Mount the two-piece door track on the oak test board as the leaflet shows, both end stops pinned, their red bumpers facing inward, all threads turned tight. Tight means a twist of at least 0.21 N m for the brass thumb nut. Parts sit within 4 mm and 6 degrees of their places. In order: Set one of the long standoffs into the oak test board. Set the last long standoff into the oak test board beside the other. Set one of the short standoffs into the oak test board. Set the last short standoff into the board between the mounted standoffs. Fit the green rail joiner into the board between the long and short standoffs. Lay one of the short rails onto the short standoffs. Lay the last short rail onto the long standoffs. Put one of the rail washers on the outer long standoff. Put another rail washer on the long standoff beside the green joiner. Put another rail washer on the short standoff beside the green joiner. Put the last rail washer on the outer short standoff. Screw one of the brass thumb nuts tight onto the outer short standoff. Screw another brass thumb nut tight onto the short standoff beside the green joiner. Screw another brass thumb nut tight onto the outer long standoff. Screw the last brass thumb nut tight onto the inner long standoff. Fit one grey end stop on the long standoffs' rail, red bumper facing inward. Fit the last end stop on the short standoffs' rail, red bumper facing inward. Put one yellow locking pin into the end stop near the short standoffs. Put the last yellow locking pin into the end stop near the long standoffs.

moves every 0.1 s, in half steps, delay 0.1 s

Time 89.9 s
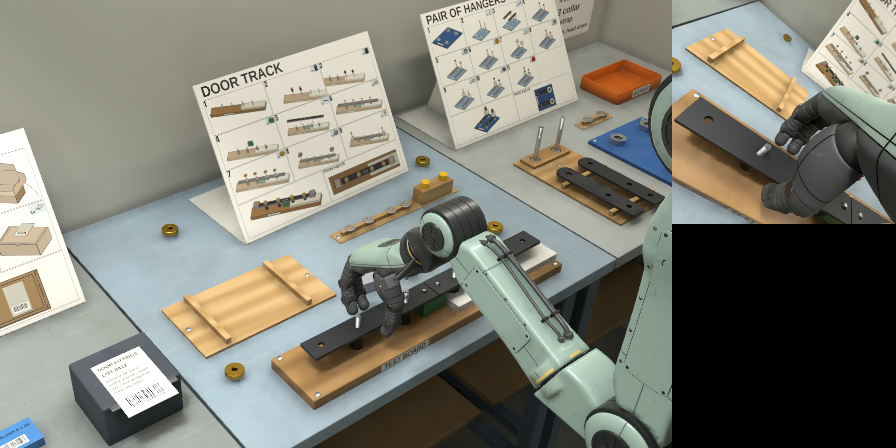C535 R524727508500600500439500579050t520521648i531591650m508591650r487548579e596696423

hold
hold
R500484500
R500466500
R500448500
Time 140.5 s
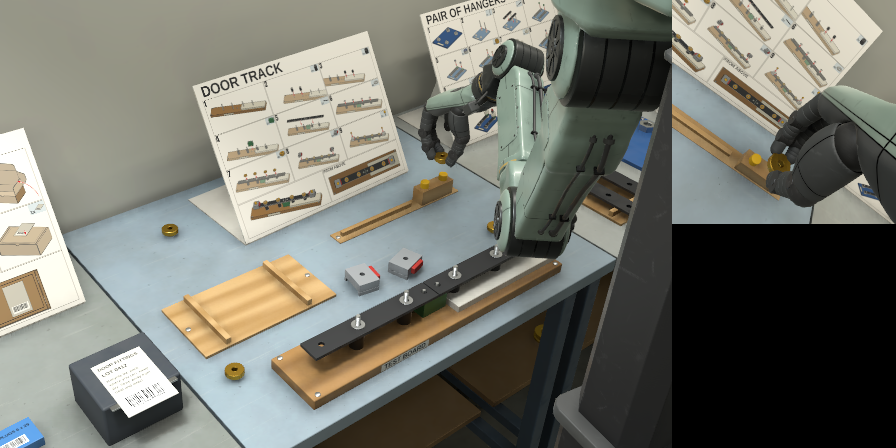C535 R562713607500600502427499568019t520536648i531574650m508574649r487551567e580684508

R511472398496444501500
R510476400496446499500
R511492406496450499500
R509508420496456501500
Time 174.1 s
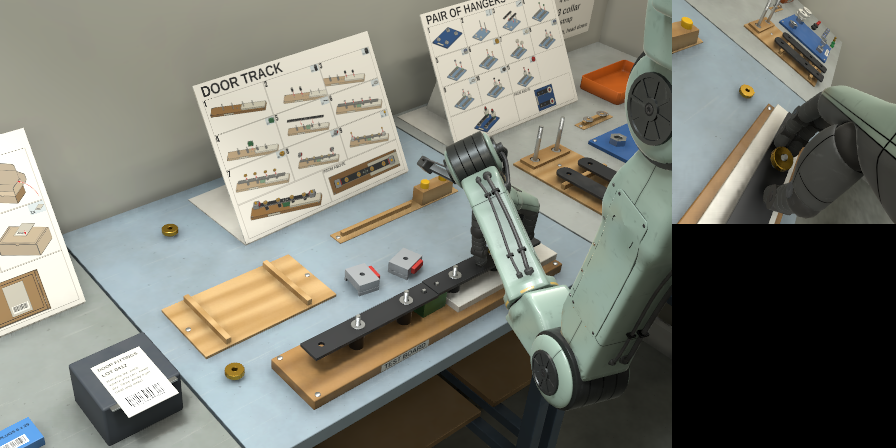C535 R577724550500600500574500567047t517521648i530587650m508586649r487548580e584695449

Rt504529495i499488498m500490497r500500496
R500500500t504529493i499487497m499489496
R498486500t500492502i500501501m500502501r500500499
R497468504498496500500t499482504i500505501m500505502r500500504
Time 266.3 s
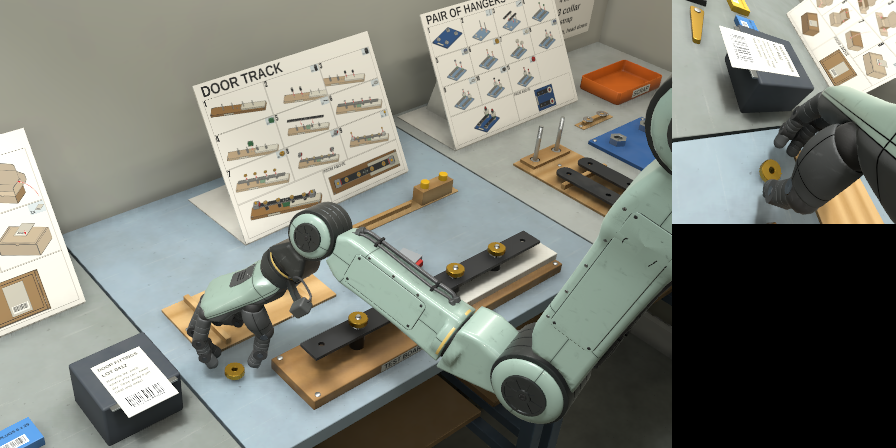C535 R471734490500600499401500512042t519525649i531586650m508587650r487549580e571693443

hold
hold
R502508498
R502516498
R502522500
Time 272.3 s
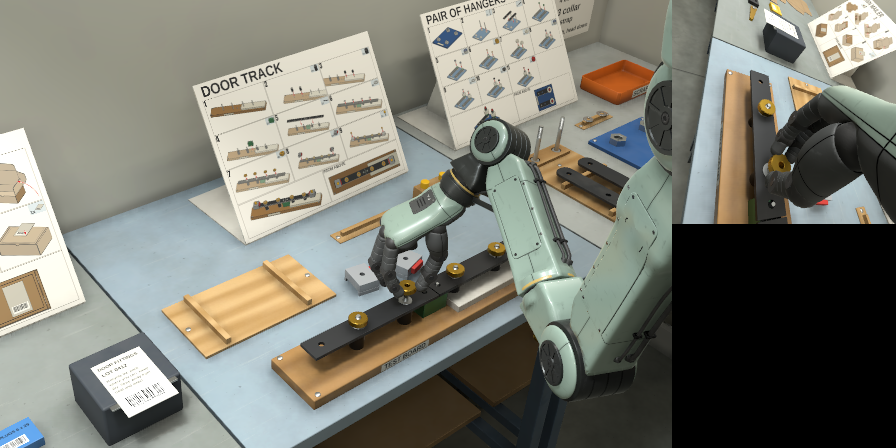C535 R538721519500600499401500486020t521535648i531573650m508576650r487552567e587693451

R500508500500514500500
R500504500500536500500
R500500500502558500500
R500500500502572500500t500517495
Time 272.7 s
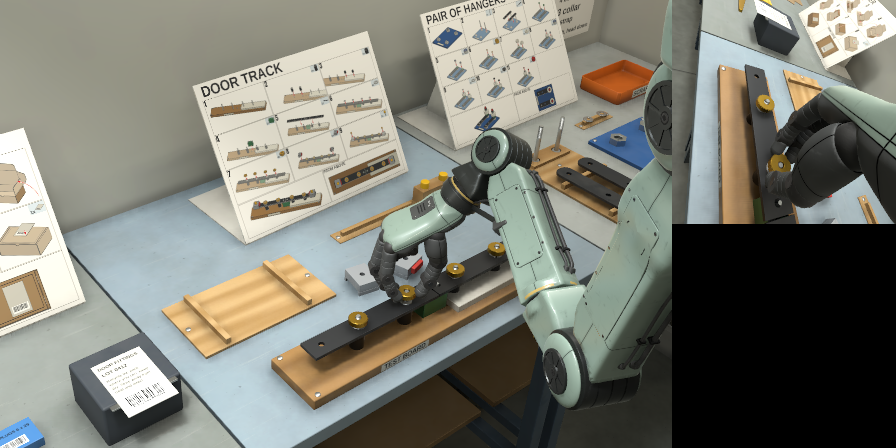C535 R538722519500600499400500504020t521535648i531573650m508575650r487552567e589695443

R500498500500560500500t500518495
R500498500500528500500t500520494i498490497m499488495
Rt501523493i498489497m499487495
Rt502524492m499486494
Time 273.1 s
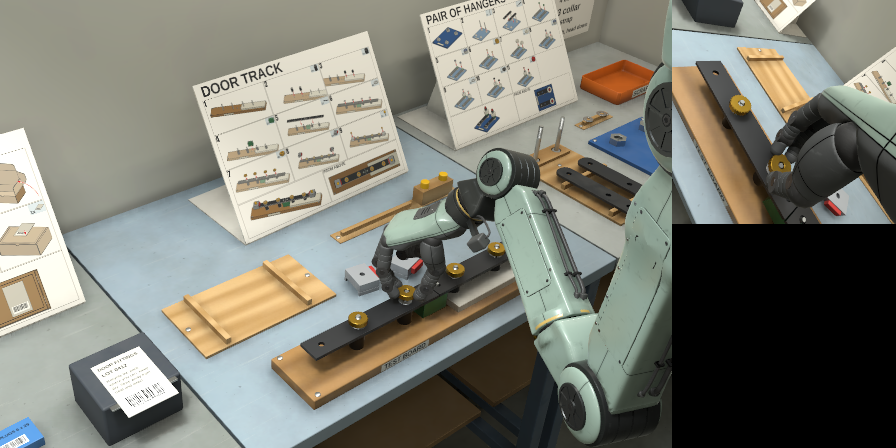C535 R537722519500600499407500537020t520535648i531573650m508576650r487552567e591696436

hold
R500500502t501512497i499495498m500493497
R497500504t500499500i500500499m501500500
R495500503i500501500m500501500
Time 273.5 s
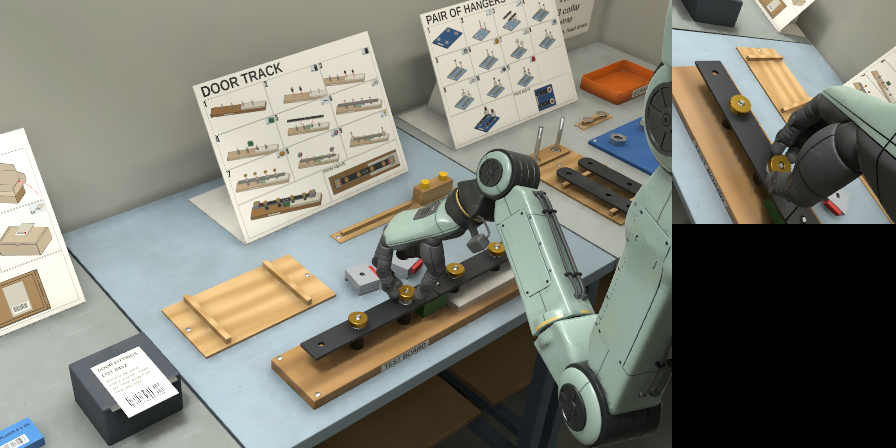C535 R537722519500600500407500537021t520534649i531573650m508575650r487552567e591696436

R495500503i500501500
R495502503t500501499i500502500m499502500
R493502503t500501499m500502500
R493500503t500498499i500505500m500506500r500500501
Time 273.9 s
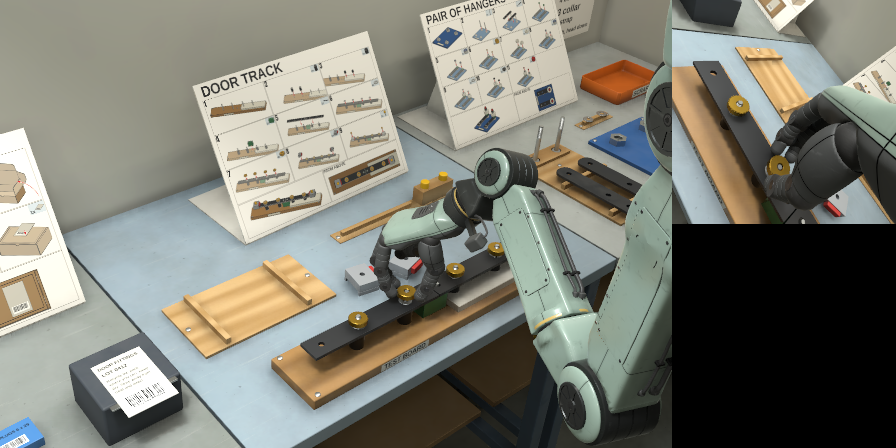C535 R537722519500600499407500537027t520530649i531575649m508577650r487552567e590696436

R493502503t499495500i500510501m500508500r500498506
R493502503t499492500i500513501m500511500r500497508
R493500503t499488500i500513500m500511500r500497508
R495500503t499489500i500509500r500499506
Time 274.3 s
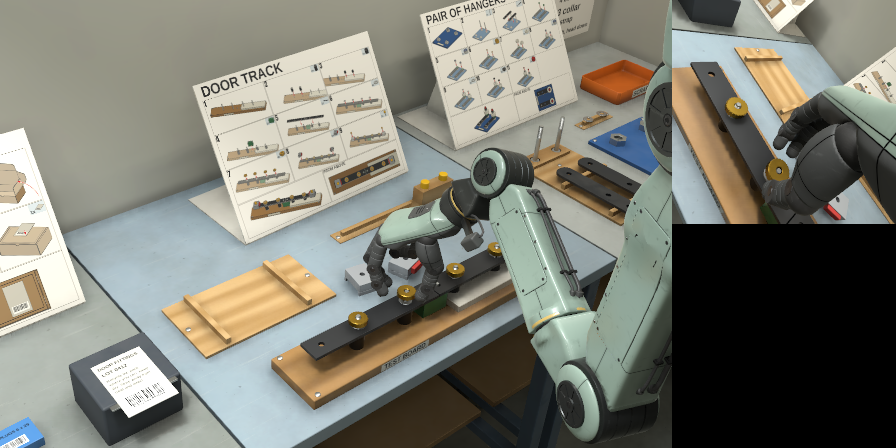C535 R535722520500600499407500537048t519521649i531588650m508589650r487548575e590696437

R495502503t500496500r500500504
Rt500502500r500500503
R496500501t500504500
Rt500503500
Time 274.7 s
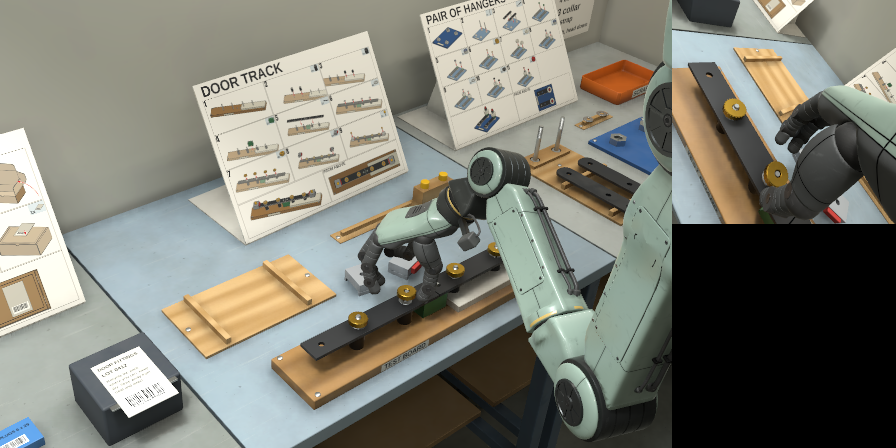C535 R534723520500600500407500537056t519518648i531592650m508593650r487548579e590696438

R498500502
Rt500502500
hold
R500500500t500503500
R491500494
R474500485t501504500
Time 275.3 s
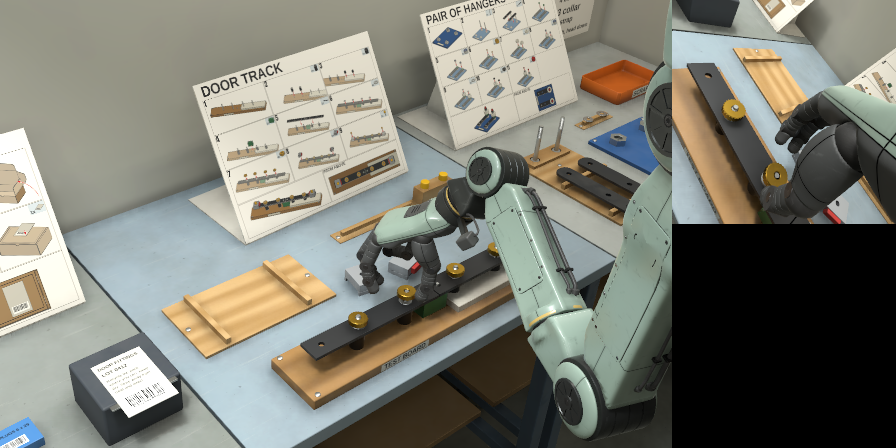C535 R534723520500600500407500537056t519518649i531593650m508593650r487548579e590696438

R461500489
R455500502t502507500
R462500519t500510500
R477500538t497511499
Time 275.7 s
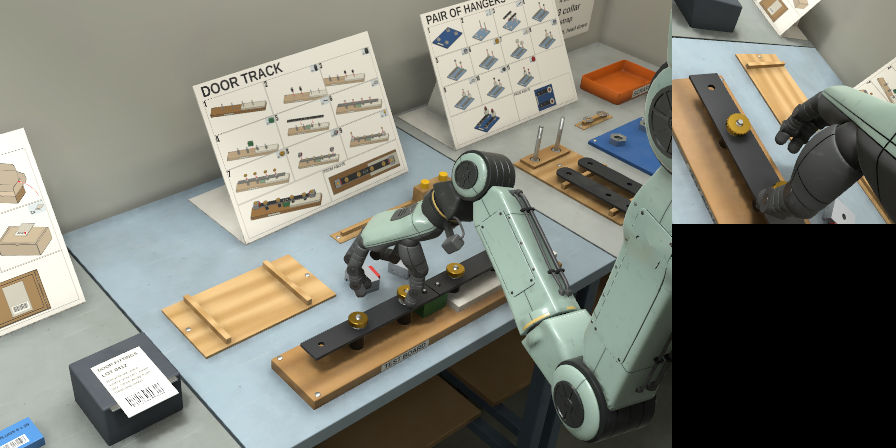C535 R527723519500600499407500537059t524515649i531593650m508593650r487548579e588695440

R500500543t494509499
R521500539t489506499
R537502521t490499500
R543502500t493495500
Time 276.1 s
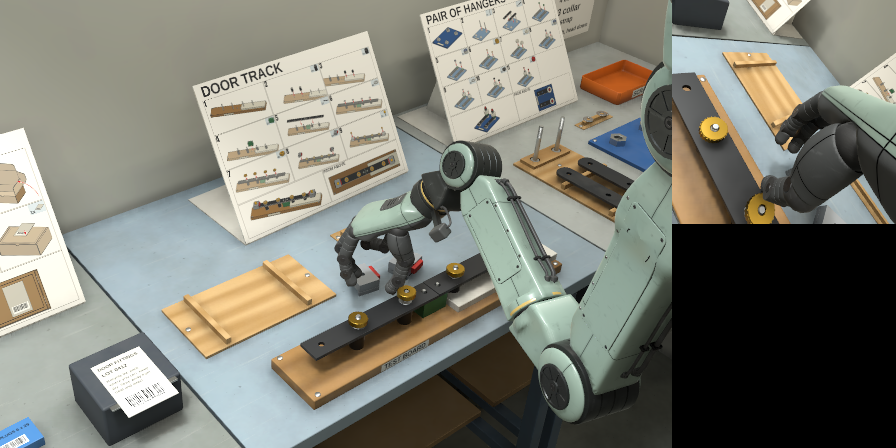C535 R527723527500600499407500537045t520529648i531593650m508593650r487548579e587695445

R533502478t497492501
R517500464t501491501
R499502461t504490501
R480502464t509493501
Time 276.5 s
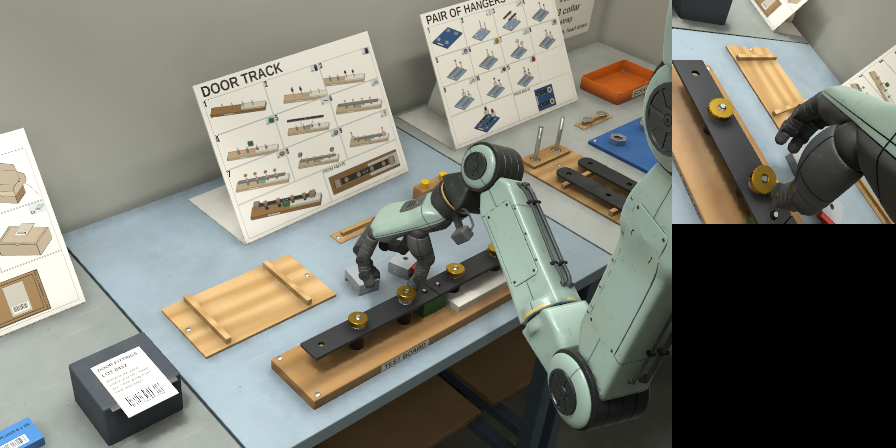C535 R533723523500600500407500537053t509521648i531593650m508593650r487548579e589696439

R466500475t512499501
R456500496t512505501
R460500519t508510500
R477500536t503512500
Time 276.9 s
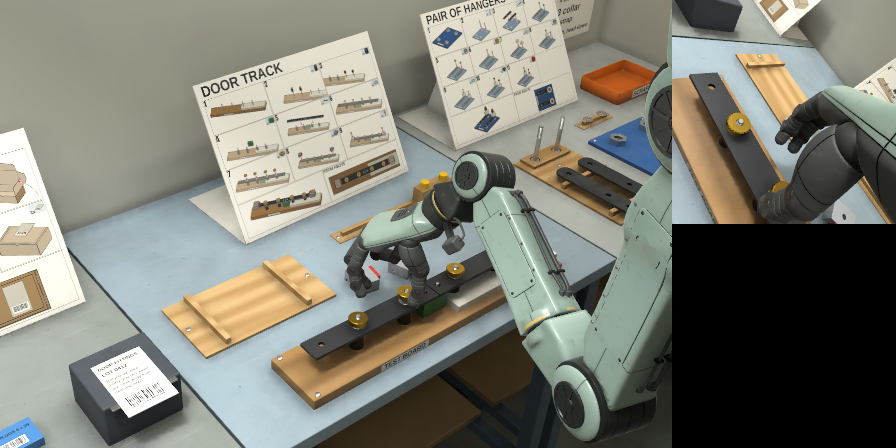C535 R527723519500600499407500537063t524510649i531593650m508593650r487548579e588695440

R498500542t497512499
R521500539t494509499
R536500525
R544502504t489495501
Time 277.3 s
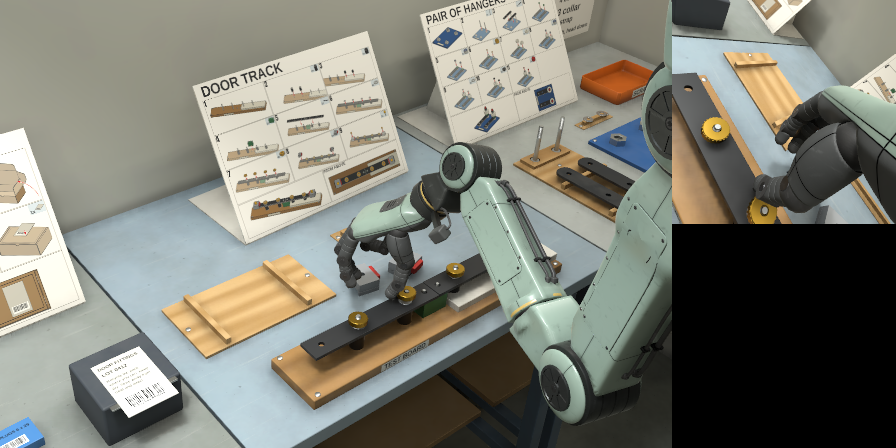C535 R527723526500600499407500538042t530531647i531593650m508593650r487548579e587695444

R538504481t488488502
R525504462t490481503
R504504456t497477503
R483506458t505479503
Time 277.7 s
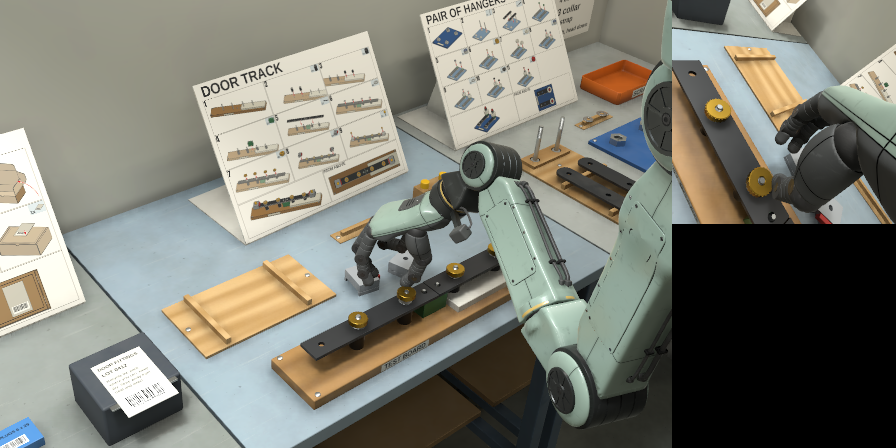C535 R533723523500600500407500537047t508527647i531593650m508593650r487548579e589695439

R466504473t510489502
R456502496t511498501
R462502517t510505501
R477500536t506512500
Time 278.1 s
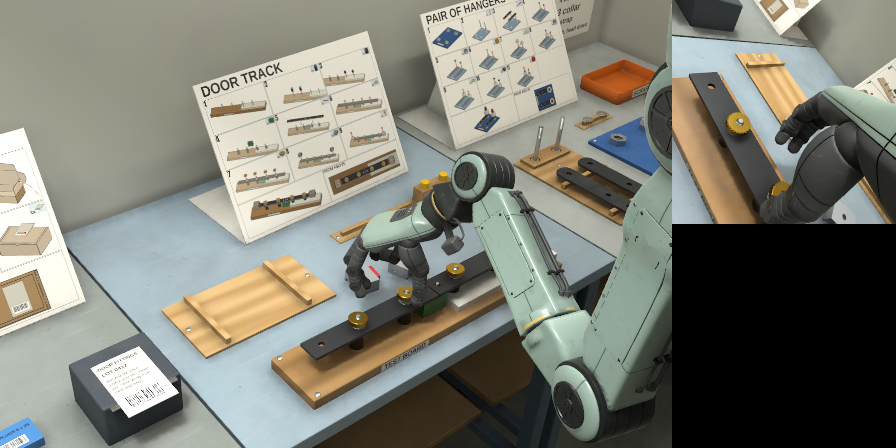C535 R527723519500600499407501537071t519502649i531593650m508593650r487548579e588695439

R496500542t500517500
R517500542t495519500
R533500529t487518499
R540500514t481517499
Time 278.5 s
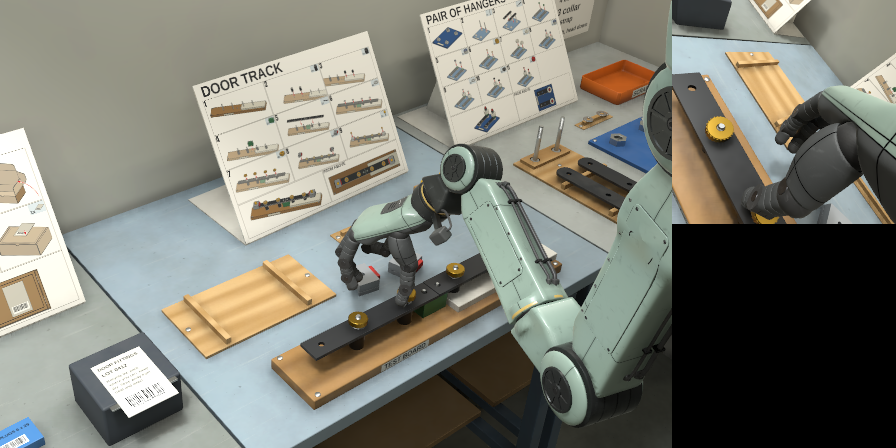C535 R527723524500600498408501538061t542512648i531593650m508593650r487548579e587695443

R535502498t474513499
R523502486t471507500
R510502481t469500500
R489502484t472499500
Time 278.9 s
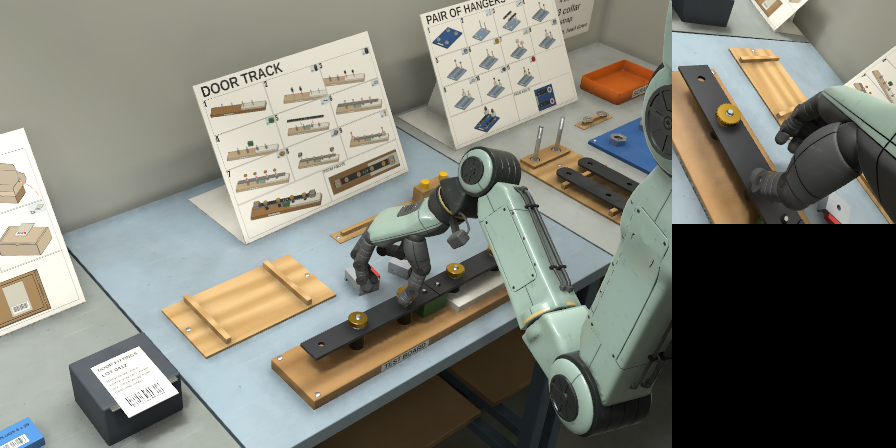C535 R532723520500600499408500539048t532525648i531593650m508593650r487548579e589696438

R469502494t477502498
R458504508t483505498
R461502525
R472502544t490518498
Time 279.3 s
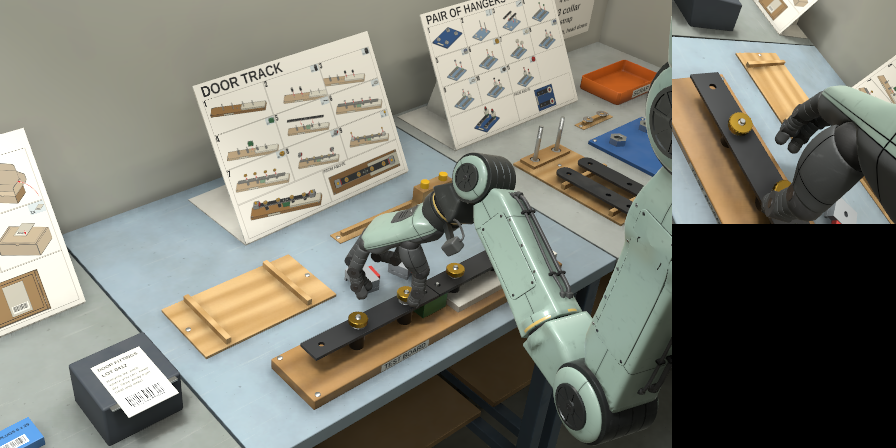C535 R527724518501600499408501538067t515507648i531593650m508593650r487548579e588695439

R492502553t489524497
R515502554t483527496
R535504541t477519496
R546504513t483503497
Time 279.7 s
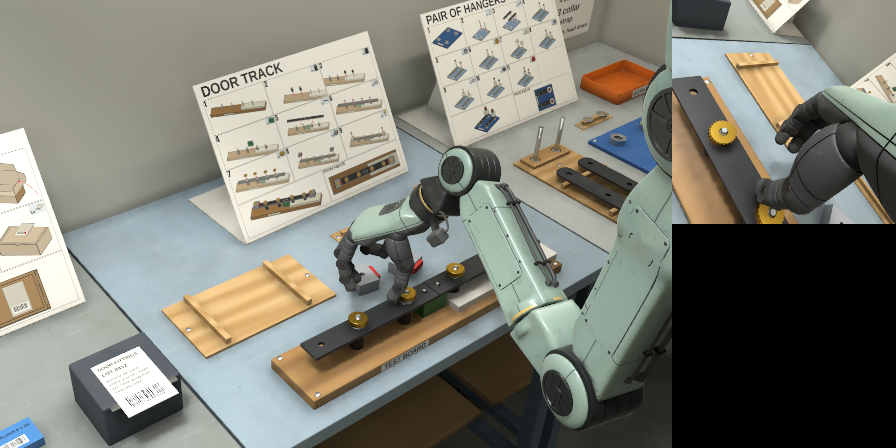C535 R527724526500600499408501539042t512531646i531593650m508593650r487548579e587695444

R545498478t506492502
R542496451t512488503
R531500455t513488504
R514502478t508493502
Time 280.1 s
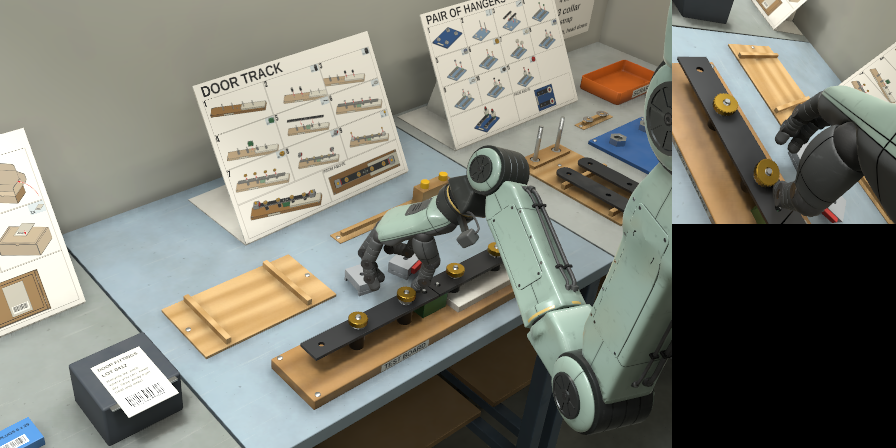C535 R537724519499600500407499537051t516522648i531593650m508593650r487548579e591696436

hold
hold
hold
R482498507
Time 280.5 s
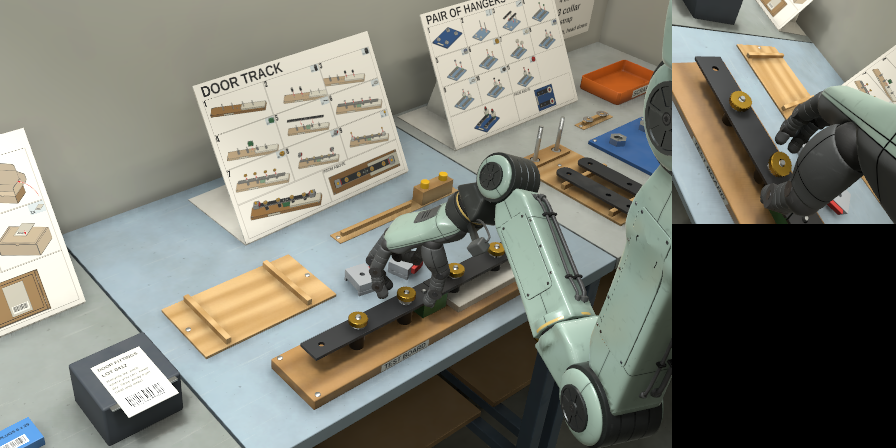C535 R538724519500600499407500537054t520519649i531593650m508593650r487548579e591696435

R465498512
R462500499
R466500488
R463500493t501506500
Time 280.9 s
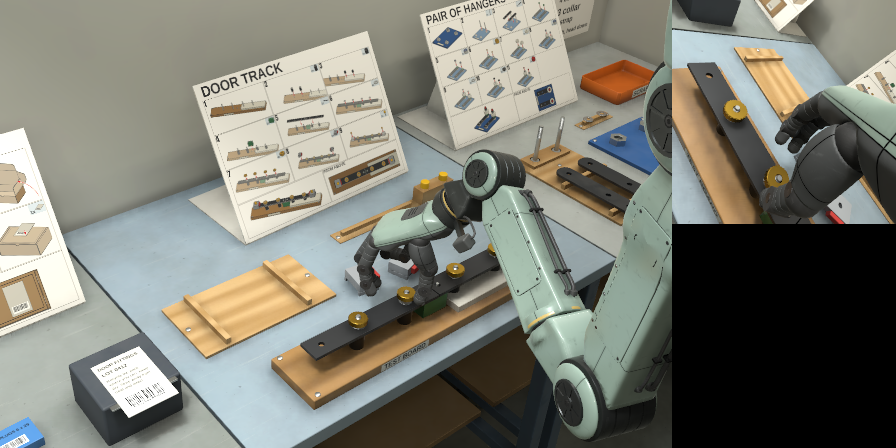C535 R532724519500600499407501537061t519513649i531593650m508593650r487548579e589696437

R460500509t501510499
R470500529t499512499
R486500542t496513499
R510500543t492510499
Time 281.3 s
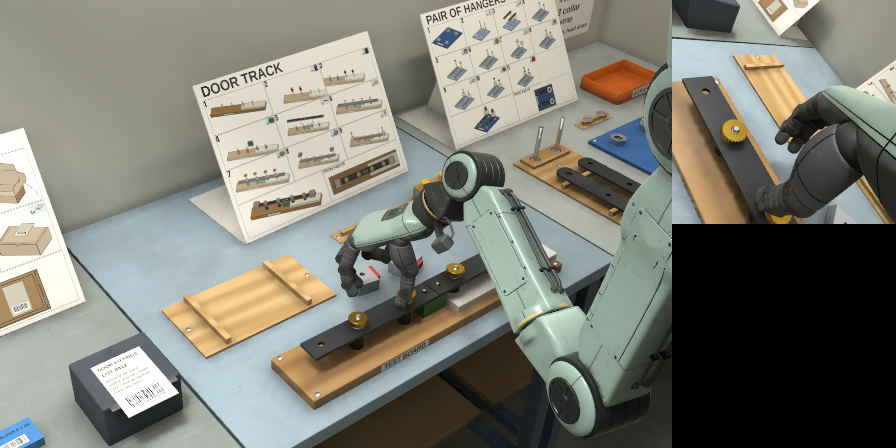C535 R525724521500600499407501537056t529518649i531593650m508593650r487548579e587695442

R530500534t488505499
R541500512t490498500
R543502490t493494500
R528502471t497492501
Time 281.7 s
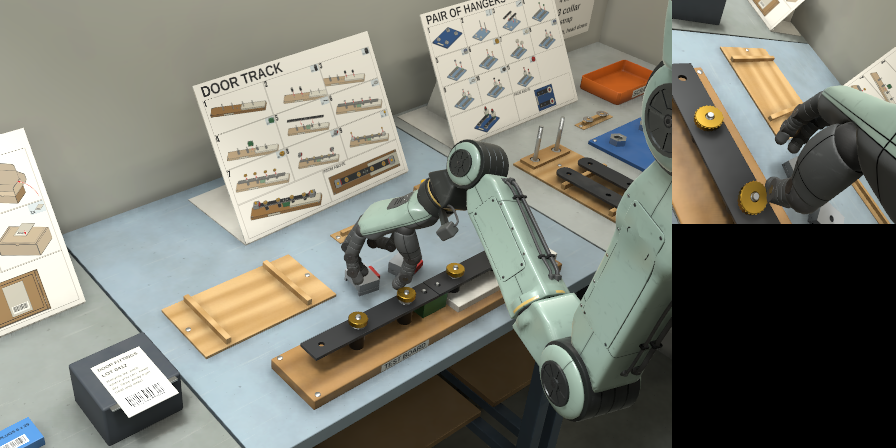C535 R530724527500600499407500537044t515530647i531593650m508593650r487548579e588695443

R509502461t501490501
R491502462t505490502
R474502467t510494501
R460500485t513501501
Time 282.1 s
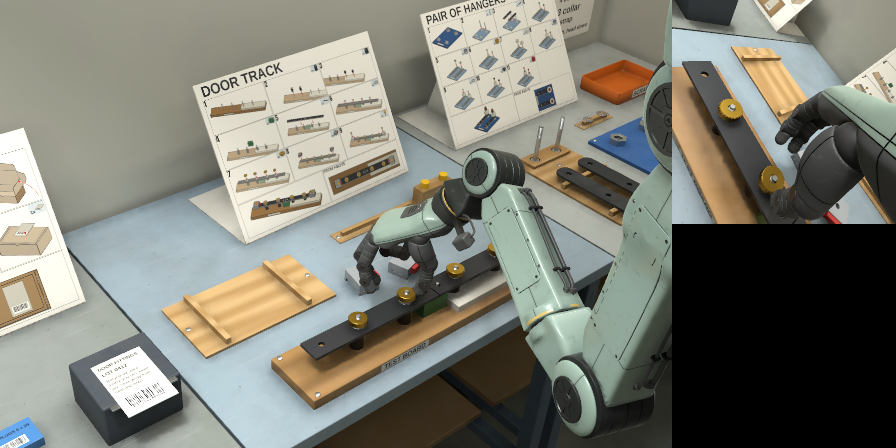C535 R532724520500600500407500537060t509513648i531593650m508593650r487548579e589696437

R456500506t512508501
R466500528t508513500
R486500542t502515500
R512500543t496511499
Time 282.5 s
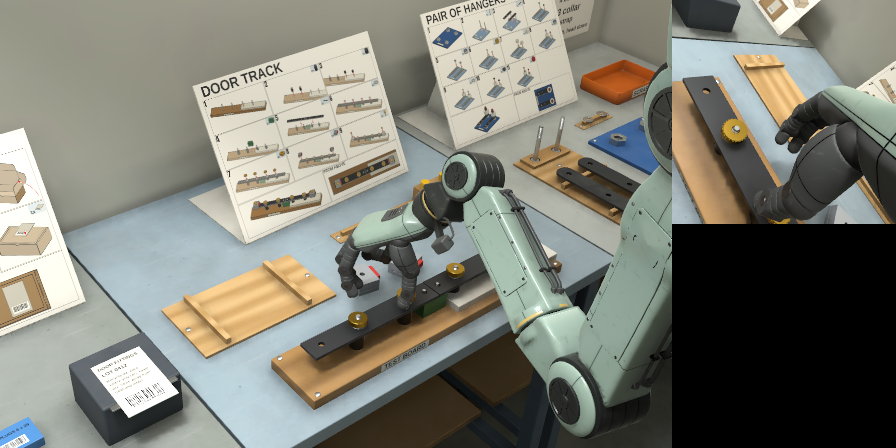C535 R525724521500600499407501537059t529514649i531593650m508593650r487548579e587695442

R530500534t493508500
R540500514t490499500
R542502492t488492501
R532504471t488485502
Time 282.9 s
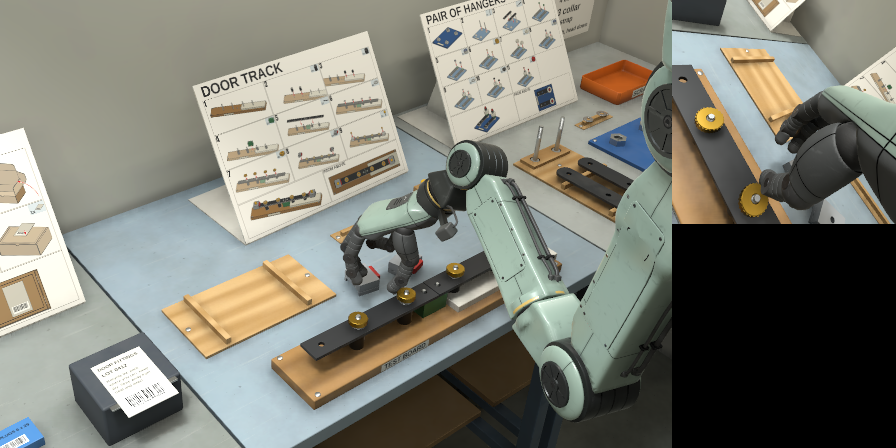C535 R529723527499600499407500537035t527538646i531593650m508593650r487548579e588695443

R519504461t489476504
R503502460t492467505
R488502463498500498500t498459505
R480502476t501455505
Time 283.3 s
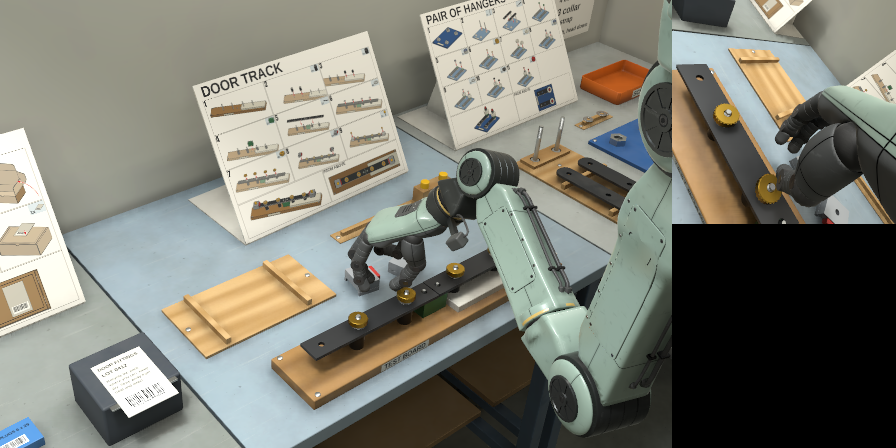C535 R529724521499600501407499537029t509545643i531593650m508593650r487548579e589696438

R475502491t509453504
R486504512t513454502
R501506527t512458500
R523508531t513463498
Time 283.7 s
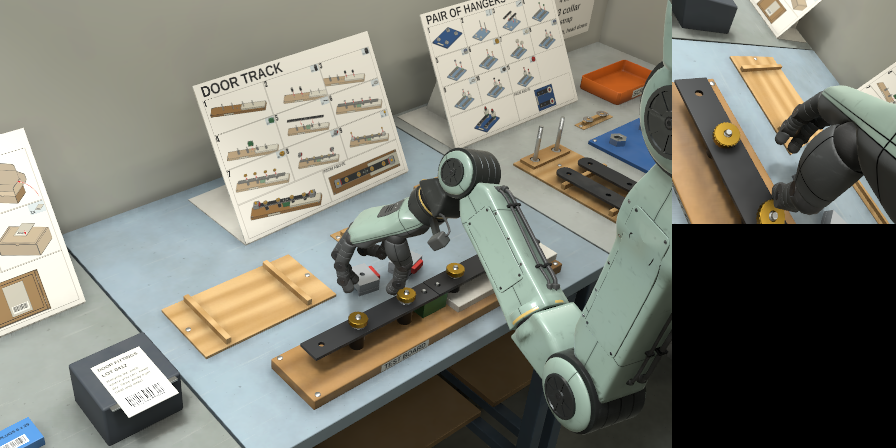C535 R523723523500600500407500536051t514522648i531593650m508593650r487548579e586695443

R540510524t509467497
R553510502t504469497
R556510482t499469497
R547510464t496465498
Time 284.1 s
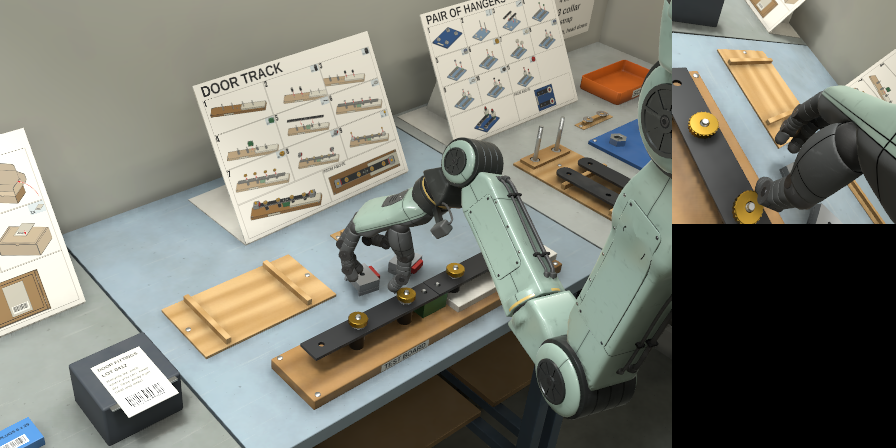C535 R528723527499600500407499538044t529530648i531593650m508593650r487548579e587695444

R539510454t498461500
R547508454t498458501
R556506460t501455503
R551504469t503450504
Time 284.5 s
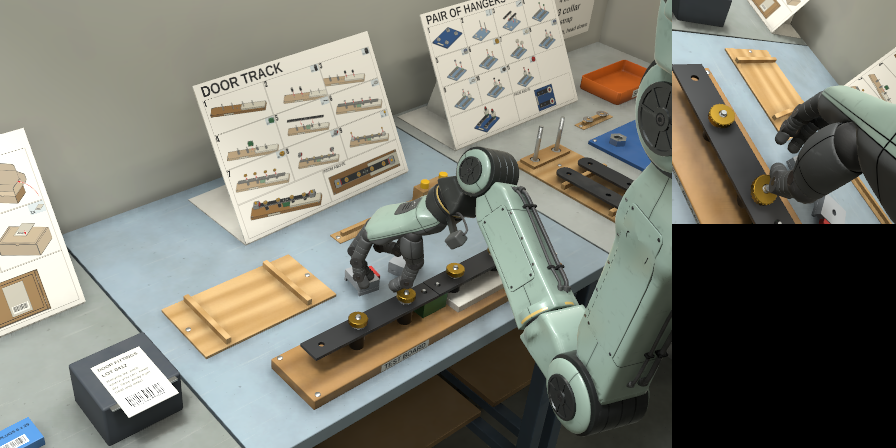C535 R532723523498600501407498538023t522550641i531593650m508593650r487548579e590696437

Rt501447506
Rt499454504
Rt497499501
R493502503t495516502
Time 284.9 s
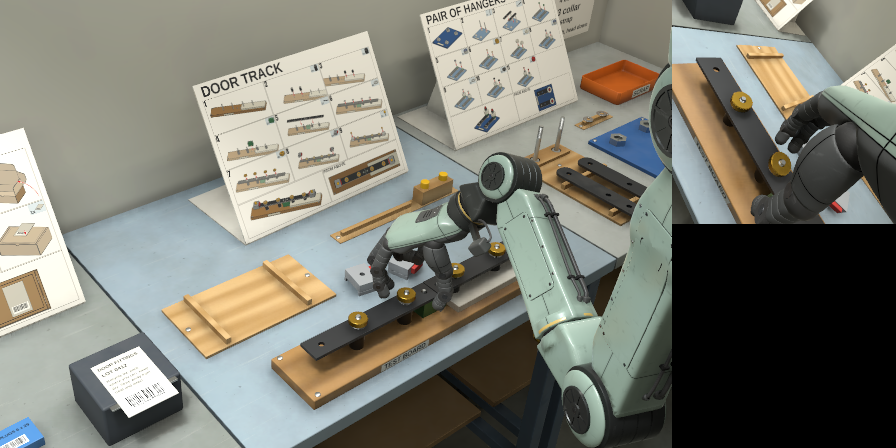C535 R539724519499600500407500538074t525500647i531593650m508593650r487548579e591696435

Rt496518502
Rt498511500
R504498499500496500500t499495500i500497500m500498500
R508500499500488500500t499495500i500494500m500495500
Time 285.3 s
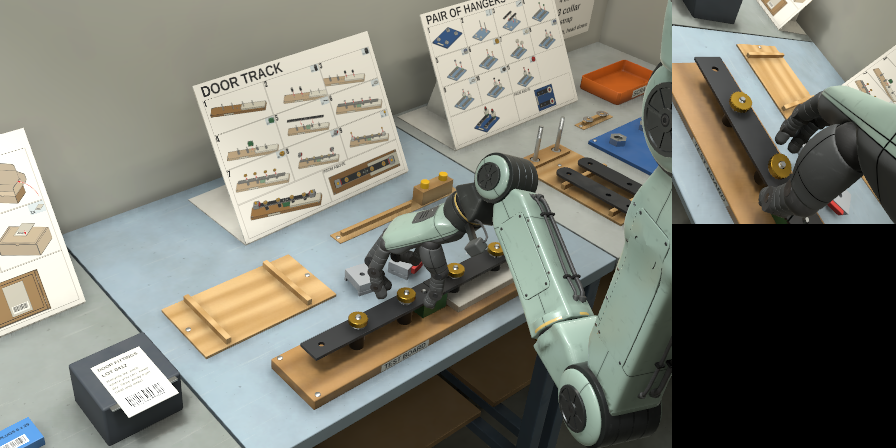C535 R538724519500600500407500537055t520518649i531593650m508593650r487548579e591696436

R511502498500482500500t499499500
R515502497500478500500t500507500i500495500m500495500
R519500495500480500500t500510500m500496500
R521500498t500511500
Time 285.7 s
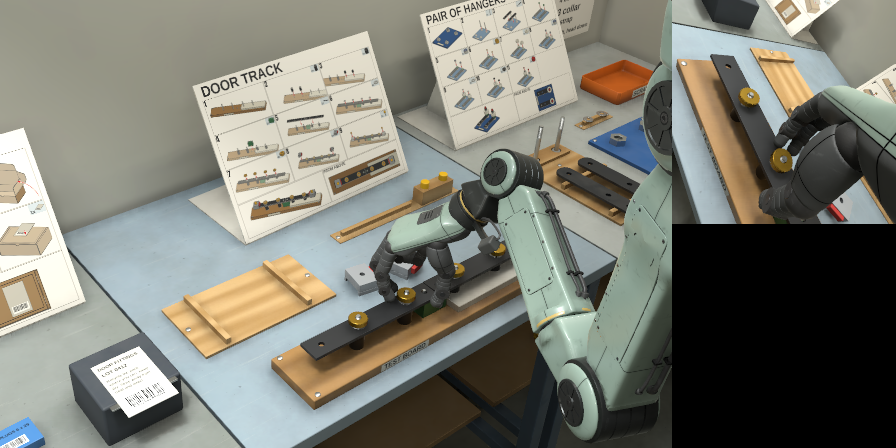C535 R540724518500600500403500524051t519517649i531587650m508587650r487548579e591696438

R519500497498502500500t500505499i499495499m500496499
R518500493498518500500t501514497i498487497m500489496r500501497
R514502490500536498500t502525493i497479495m500481494r500500496
R512502488500556498500t503529491i497475494m500477492
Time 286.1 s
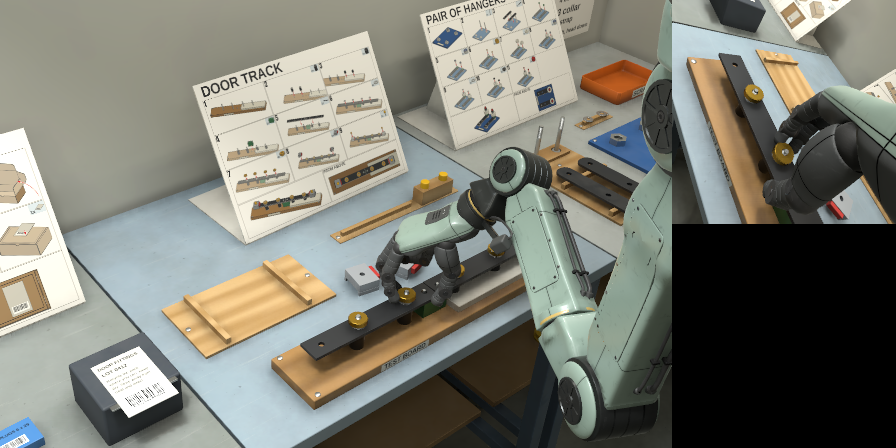C535 R542724518499600500405499530042t520530647i532591651m507592651r487549578e592696433

R513500486498568498500t502519494i497477495m500478493r500500497
R511500484498568498500t500503500i496480496m500482495r500500497
R511500484500566498500t497473508i497495500m501496500r500500505
R511502482500562500500t497469509m501495500
